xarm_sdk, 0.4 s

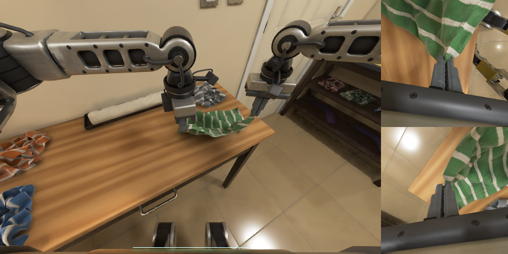R 445 -216 945, 0 -1 -100, 16 99 -1, 2. L 380 24 949, -1 1 -100, -97 -24 0, 2. Base. Head 0 50. Camera 117 0 1252, 65 0 -76, 0 -100 0
right.set_servo_cartesian([445.2, -216.1, 944.9, -179.7, 0.1, 170.7])
right.set_gripper_position(13)
left.set_servo_cartesian([379.6, 24.1, 948.6, 179.8, 0.4, -76.4])
left.set_gripper_position(15)
base.move(0.0, 0.0, 0.0)
head.move(0.0, 49.7)

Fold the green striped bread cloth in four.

right.set_servo_cartesian([439.4, -193.2, 998.1, -179.5, -0.3, 159.3])
right.set_gripper_position(0)
left.set_servo_cartesian([388.7, 50.7, 1001.0, 179.7, 0.2, -80.3])
left.set_gripper_position(0)
base.move(-0.1, 0.0, 0.0)
head.move(0.1, 49.6)
